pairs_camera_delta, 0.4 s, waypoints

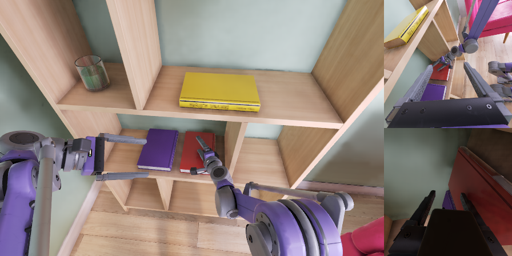R 34 79 879, -31 -44 84, 10 87 49, 64. L -132 78 496, 80 12 59, 16 90 -41, 80. Head 6 46. Camera 1291, 0 -69 -72

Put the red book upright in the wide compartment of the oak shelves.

R: position x=+0 y=+5 z=+5
